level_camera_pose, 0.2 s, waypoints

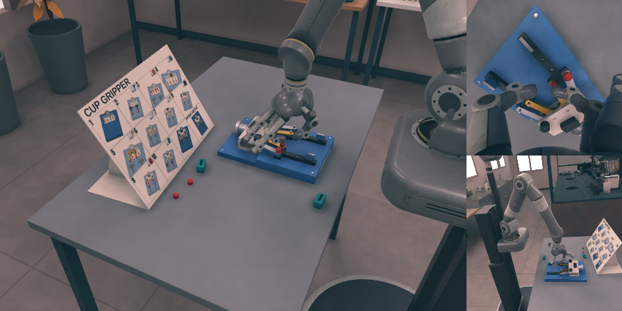R 166 683 952, 0 100 0, -94 0 -33, 23, tips 0 -24 158, 30 124 157, 0 22 160, -30 124 157. Base. Camera 750, 0 61 79, 100 0 0
R541671488500600500406500467023t500500500i500500500m500500500r500500500 B500500500

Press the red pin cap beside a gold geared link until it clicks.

R539667487500600500406500467024m500502502
